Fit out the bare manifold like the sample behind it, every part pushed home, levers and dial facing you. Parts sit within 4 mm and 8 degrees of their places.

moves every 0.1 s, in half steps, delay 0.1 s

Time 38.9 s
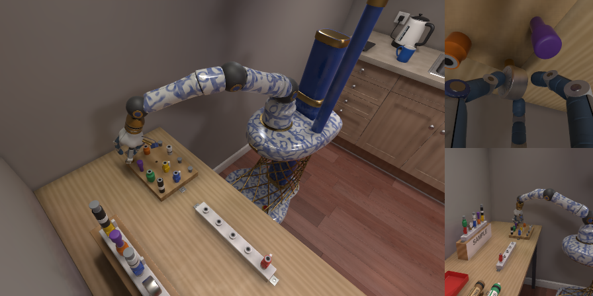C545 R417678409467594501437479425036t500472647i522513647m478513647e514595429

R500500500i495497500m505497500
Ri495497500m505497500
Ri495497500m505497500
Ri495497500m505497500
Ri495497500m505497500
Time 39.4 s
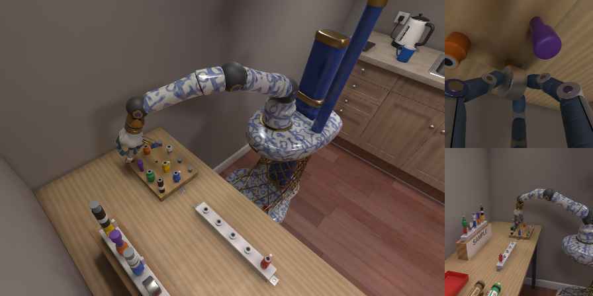C545 R417678409467594501437479425026t500470647i515508647m485509647e514595429

Ri495497500m505497500
Ri494497499m506497499
Ri494497499m506496499
Ri494496499m506496499
Ri495496499m505496499
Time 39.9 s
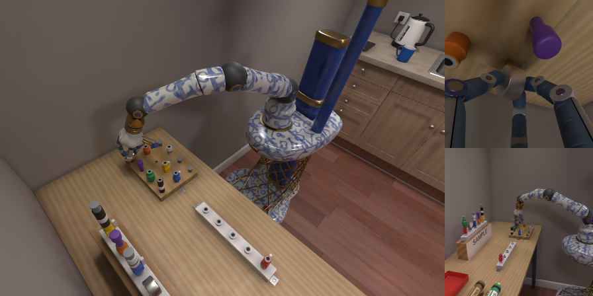C545 R417678409467594501437479425019t500469647i509506647m491506647e514595429

Rt500506498i495496496m505496496
Rt500515495i486491489m515491489
R500496500t500524490i476486479m524486479
R500474500t500534482i466480465m534480465
R501448498t500538479i463479459m537478459
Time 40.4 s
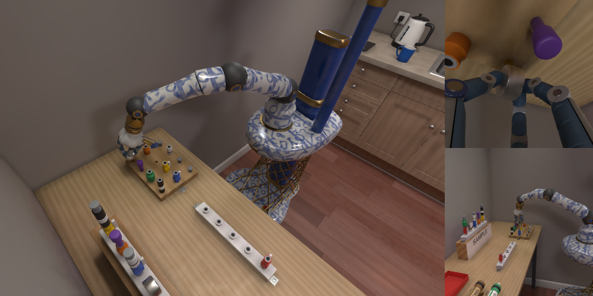C545 R417678409467594501437479425012t500470647i506503645m495504646e514595429

R507422493t500537479i463479459m536478459
R519412486
R543418469e543454486
R567436449e560454473
R582460437501500498500
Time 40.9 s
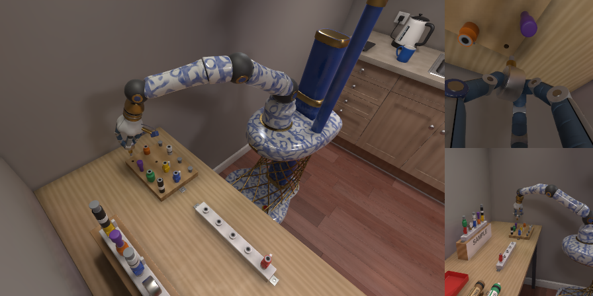C545 R423658405467594500437478425010t500472646i505503645m496504645e523584427

R588476435
R592486432502502497500
R593488431
R591488431502502497500
R591490431503502495500
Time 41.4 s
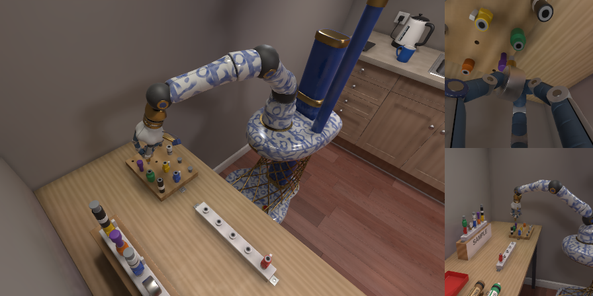C545 R444653389468595502437480425010t500472646i505503645m496504645e537577421

R591496431503502495500
R592504430502502494500e554502471
R592506430501502496500
R592508430503504495500
R591508431
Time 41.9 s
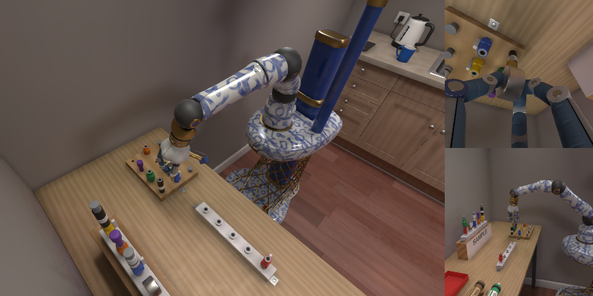C545 R469652370471596504435483426010t500472646i505503645m496504645e552575414

R591510431503502495500
R592508432
R591508431502502497500
R591508431501502496500
R591508431502502494500
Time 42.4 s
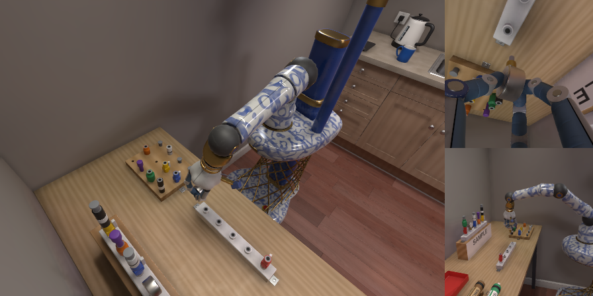C545 R495654350474596507432487428010t500472646i505503645m496504645e564581407

R591508431
R591508431502502497500
R591508431
R590510433
R579516440
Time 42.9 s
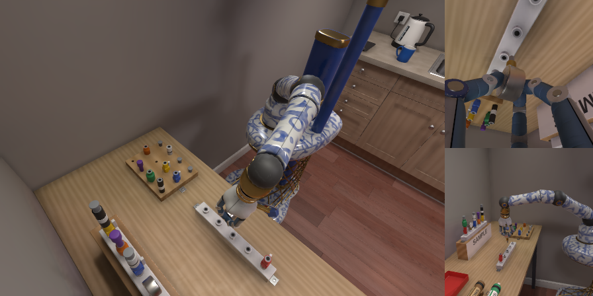C545 R519657332477597510431490429010t500472646i505503645m496504645e569592399

R568522450
R541528468
R519530484
R505520496
hold
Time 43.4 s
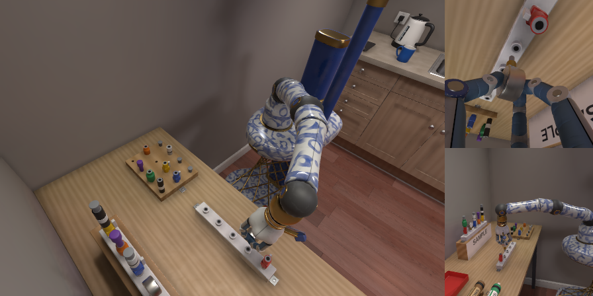C545 R532664322477597510431490428010t500472646i505503645m496504645e570602394

R500498500
hold
hold
R498510499497498505500
R498520496495496511500e536492500
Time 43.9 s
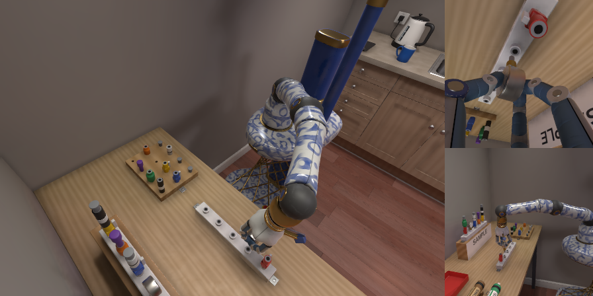C545 R532664322476597509431490428010t500472646i505503645m496504645e571601395

R499522497e530500499
R500520500e513502499
R499518502
R500516500
R500516500
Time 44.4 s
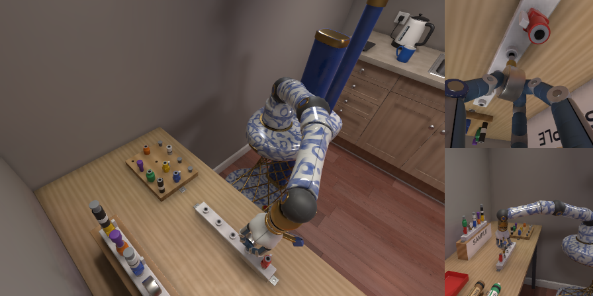C545 R531669322472596507433485427010t500472646i505503645m496504645e575601394

R500516500
R500510500
hold
hold
R500516500
R500526500
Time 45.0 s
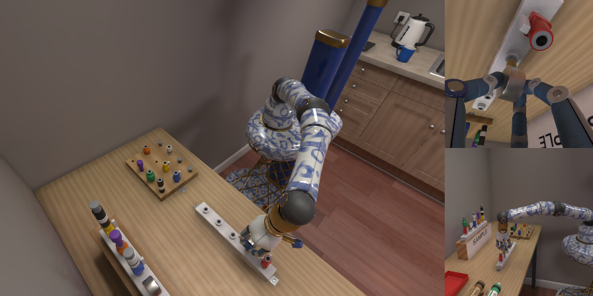C545 R532672322472596507433485427010t500472646i505504645m495504645e576602394

R500530500
R500532500
R498534499
R497530498
hold
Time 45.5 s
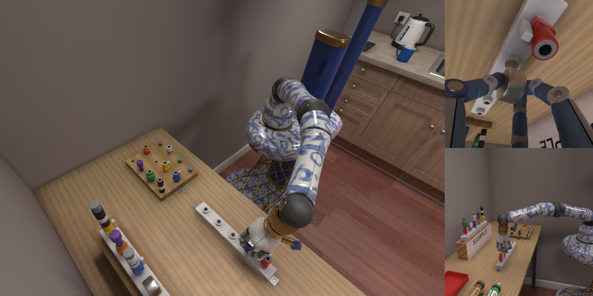C545 R532675322472596507433485427010t500473645i504504645m496505645e576603394

hold
R497514498
R497502498
R497498498
R498494499
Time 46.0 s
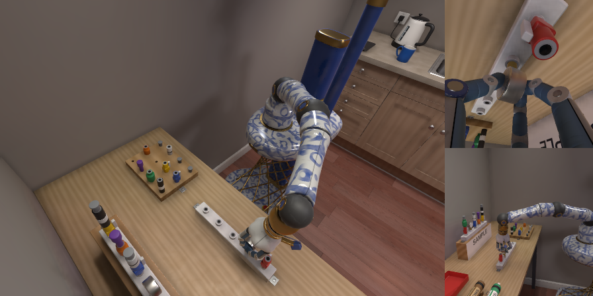C545 R532675322472596507433486427010t500473645i505504645m496504645e575603394

R498494499
R498494499
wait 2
R498496499t500519492i478487483m521487483
R498494499t500501500i499500500m501500500
R497474501t500499500i501500500m499500500
R496450502t500499500i501501500m499501500
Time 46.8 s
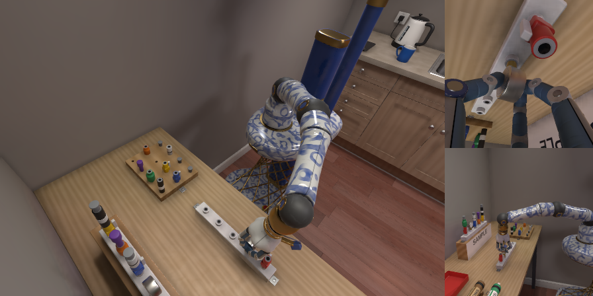C545 R532674322472596507433486427013t500471646i506505646m494505646e576602394

R490428510499496502500t500500499i501501499m499500499
R481422521499490502500t500499499i501501499m499501499
R465442541500482500500t500491500i511506500m489506500
R447468560498474499500t500486501i521511501m479511501
R432492575497468501500i520511501m479511501
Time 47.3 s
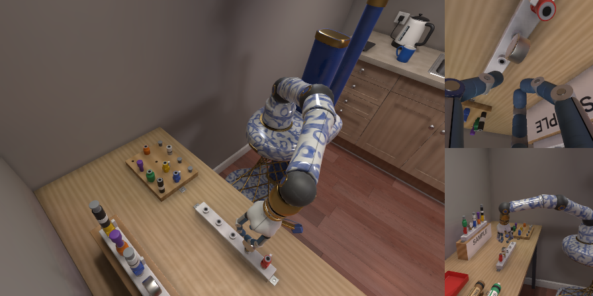C545 R526658328471596503440485421025t500465645i512508645m489508646e576586402

R427504581498464503500t500495501i515508501e496424555
R425510585499464504500t500500501e486436553
R425510585498464503500t500503500m497501500e474442552
R425510585498464503500t500504500
R422510585498464506500t500504500m499500500
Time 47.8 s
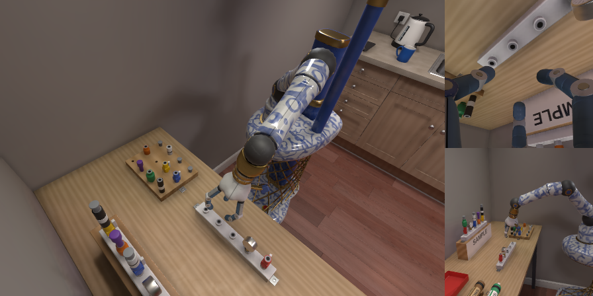C545 R506659349471595490469481407057t500459646i530518647m471517646e570568416

R422510585499464509500t500504500
R424510583499464509500t500504500
R424510583499464509500
R424510583499464509500
R424510583499464509500
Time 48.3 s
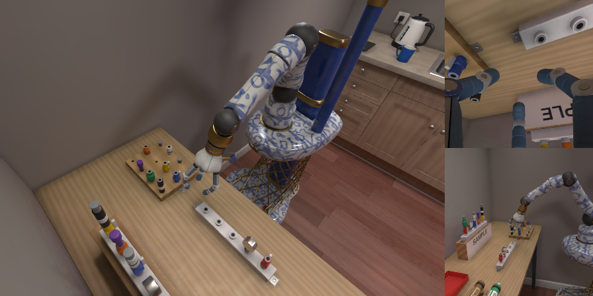C545 R488662369469593480499479402054t500464646i530518647m470517646e559561428

R425510582498466511500
R432516575498468511500
R443522563499474509500
R463528540501484506500
R483530518501492503500
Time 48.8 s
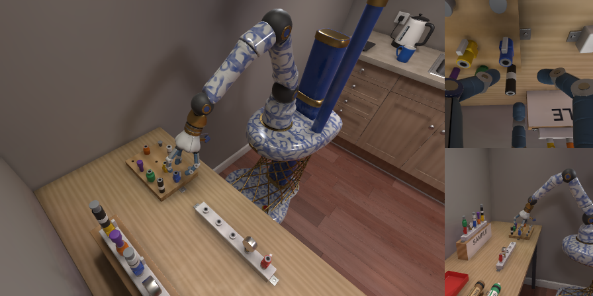C545 R469667389469590469530478407054t500465646i530518647m470517646e541559444

R497520505
hold
hold
hold
hold
hold
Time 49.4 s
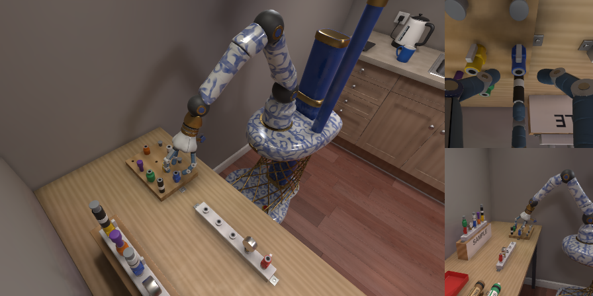C545 R468670390469590468532478408054t500465646i530518647m470517646e539560445

R499512502t500505500i496497500m504498500
R499526502
R500534500i496497500m504498500
R500530500t500505500i495497500m504497500
R500524500i495498500m504497500
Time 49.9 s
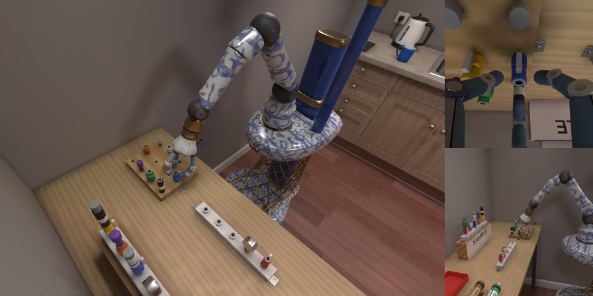C545 R468676391469590468532479408043t500470646i526515647m474515646e535563444

R500518500t500505500i495498500m504498500
Rt500505500i495497500m504498500
Ri495497500m504498500
R500500500t500504500i495497500m504498500
Rt500504500i495497500m504498500
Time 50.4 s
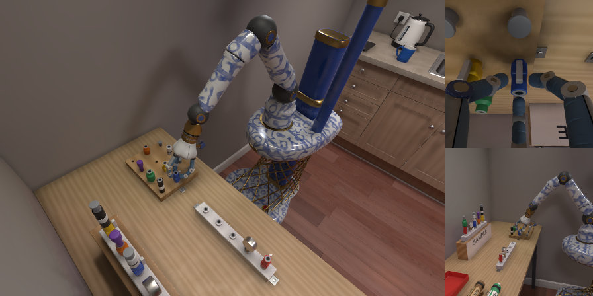C545 R468679391469590468532479408029t500477646i518511647m480512647e534564443

Rt500504500i495497500m504498500
Rt500505500i495497500m504497500
Rt500504500i495497500m504497500
Rt500499500i499499499m502499500
Rt500506497i491495495m508495496
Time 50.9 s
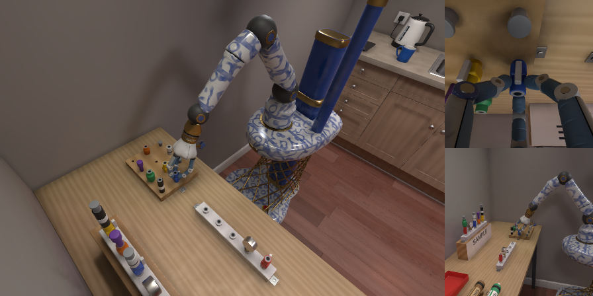C545 R468679390469590468532478408020t500481647i514508648m483510647e534564443

Rt500512494i484490490m516491491
R500498500t500518491i478487485m521488486
R500478500i479488486m520489487
R501456498i480488487m519489488
R508436491e546476500
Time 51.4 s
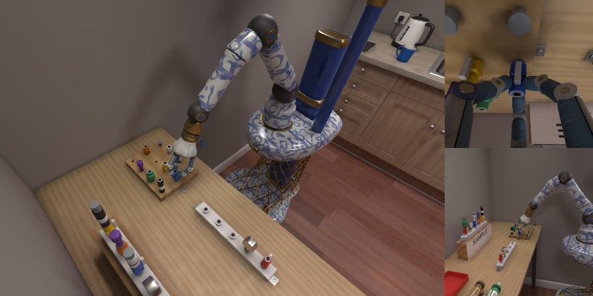C545 R468675391469590468532479408016t500482646i512507646m486508645e536562444

R522430479
R541446458
R556468444
R566486431503498499500
R574494427504496498500
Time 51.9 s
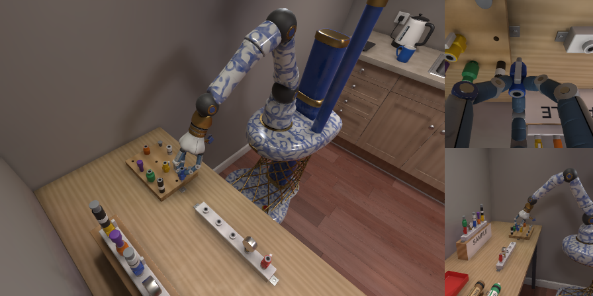C545 R479663379469590469533479408016t500482646i512507646m486508645e550558440

R576498424505496496500
R575498423503496495500
R576496424502496497500
R575496425502496497500
R575496425502496497500
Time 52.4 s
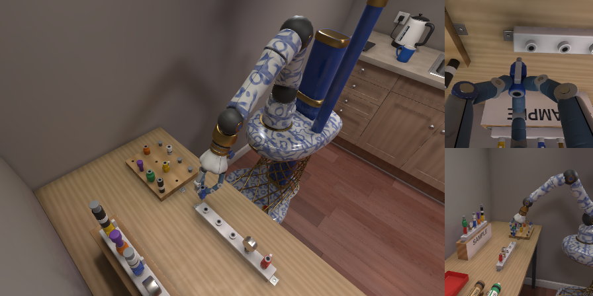C545 R499662359473592471535481408016t500482646i512507646m486508645e560560430

R572496426504496498500e537518460
R574498424502496497500i481487487m518490489e538522458
R572498426502496497500
R562508438
R550520452
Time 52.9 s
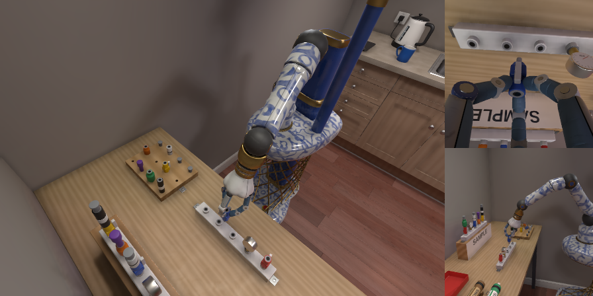C545 R518662340476593473538483409016t500482646i513507646m486508645e569566420

R530528470
R513528487
R502516497
R500506500
hold
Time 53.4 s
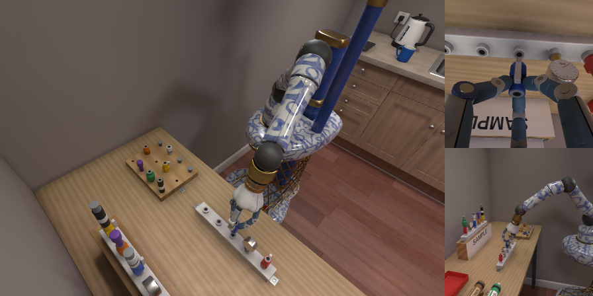C545 R522668336476593472538483409016t500482646i513507646m486508645e570569416

hold
R499506497504498501500
R501514496508496503500
R501516496i481486487m517490490
R500514500
R499514502
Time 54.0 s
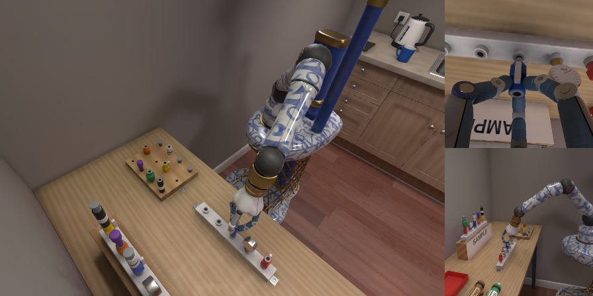C545 R522671335475594475539486409016t500482646i513507646m486508645e570571414

R500514500
R500510500
hold
hold
R500514500
R502522501
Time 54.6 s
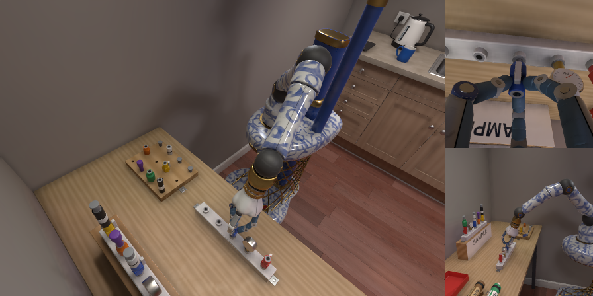C545 R522672335475594475539486409016t500482646i513507646m486508645e570572413

R502528501
R502526501
R502530501503500499500i483485488
R500530500t500515493i481488488m519489489
hold
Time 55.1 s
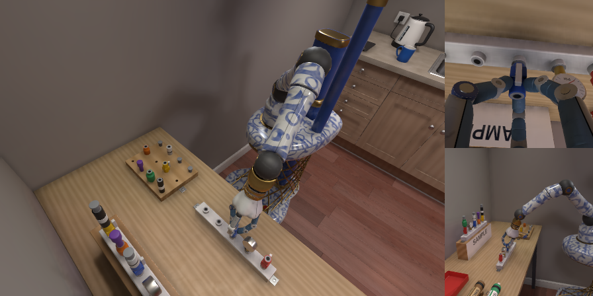C545 R523675336475593475540486409015t500483645i511508645m485508645e570573412

hold
hold
R498510499
R498502499
R498498499
R498494499
